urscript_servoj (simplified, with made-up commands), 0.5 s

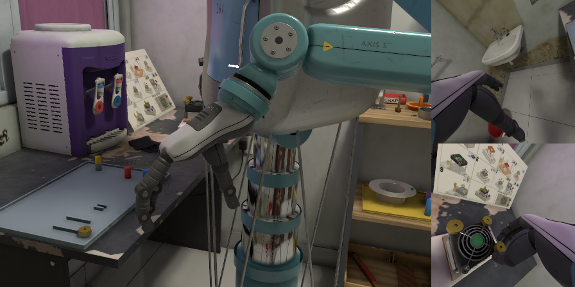R joints -15 -1 106 100 26 -67 -11, -117 -638 842, -1 0 -100, -2 -100 0, 26, tips 15 26 125, 24 67 125, 7 67 125. L joints -21 56 3 134 29 -64 38, 350 340 921, 0 0 -100, -100 0 0, 96, tips 15 12 123, 21 -106 124, 4 -106 125. Torso joints 380. Base. Camera 533 788 1163, -41 -86 -31, -90 43 2
right: servoj([-0.2673, -0.0145, 1.8455, 1.7400, 0.4544, -1.1709, -0.1966])
right: rq_move(186)
right: set_thumb([0.015, 0.026, 0.125])
right: set_index([0.024, 0.067, 0.125])
right: set_middle([0.007, 0.067, 0.125])
left: servoj([-0.3661, 0.9741, 0.0492, 2.3324, 0.4987, -1.1088, 0.6627])
left: rq_move(0)
left: set_thumb([0.015, 0.012, 0.123])
left: set_index([0.021, -0.106, 0.124])
left: set_middle([0.004, -0.106, 0.125])
set_torso([0.380])
set_base([0.000, 0.000, 0.0000])

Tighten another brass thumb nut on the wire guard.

right: servoj([-0.6163, 0.2014, 1.7457, 1.2451, 1.2596, -1.3762, -1.2854])
right: set_middle([0.007, 0.067, 0.124])
left: servoj([-0.3654, 0.9752, 0.0505, 2.3346, 0.4998, -1.1110, 0.6636])
set_base([0.000, 0.000, -0.0001])
